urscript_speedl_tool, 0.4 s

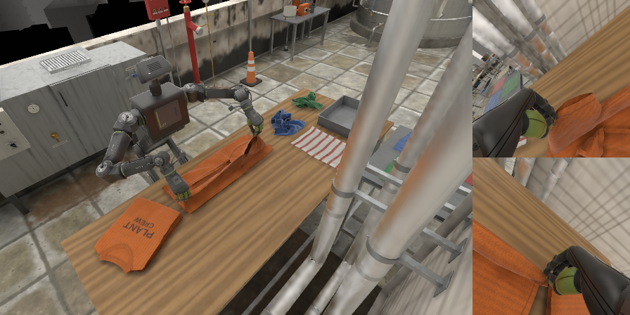R -293 1014 810, -1 100 0, 70 0 -71, 0, tips 18 50 121, 24 58 126, 4 54 124, -12 51 122, -27 53 109. L 65 908 1160, 0 100 -1, -70 0 71, 0, tips 15 -50 120, 20 -56 125, 4 -53 124, -13 -50 122, -28 -52 109. Base. Camera 1113, -3 68 73, 100 4 0

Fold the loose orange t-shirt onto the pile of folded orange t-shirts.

speedl(in_tool([0.000, 0.003, 0.002, 0.00, 0.00, 0.00]), a=5) # right
rq_move(255) # right
set_thumb([0.000, 0.000, 0.000]) # right
set_index([0.000, 0.000, 0.000]) # right
set_middle([0.000, 0.000, 0.000]) # right
set_ring([0.000, 0.000, 0.000]) # right
set_little([0.000, 0.000, 0.000]) # right
speedl(in_tool([0.000, -0.004, 0.002, 0.00, 0.00, 0.00]), a=5) # left
rq_move(255) # left
set_thumb([0.000, 0.000, 0.000]) # left
set_index([0.000, 0.000, 0.000]) # left
set_middle([0.000, 0.000, 0.000]) # left
set_ring([0.000, 0.000, 0.000]) # left
set_little([0.000, 0.000, 0.000]) # left
set_base([0.007, 0.000, 0.000])
